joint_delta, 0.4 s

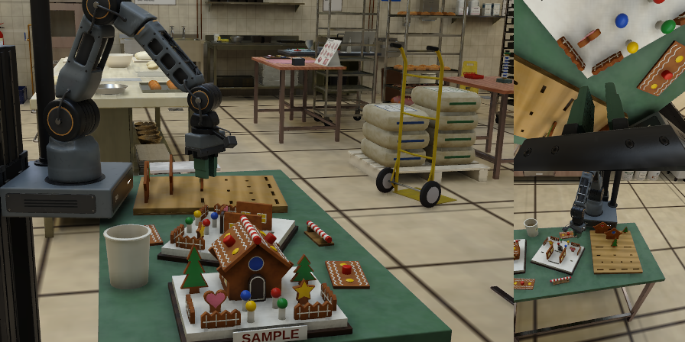R joints 16 15 121 0 43 22, 423 -106 147, 1 -1 -100, -61 -79 0, 19. Torso joints 539. Base. Camera 551 -1713 559, 0 97 -25, 100 0 1

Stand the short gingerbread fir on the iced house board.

R360395631497476756500 B500500500
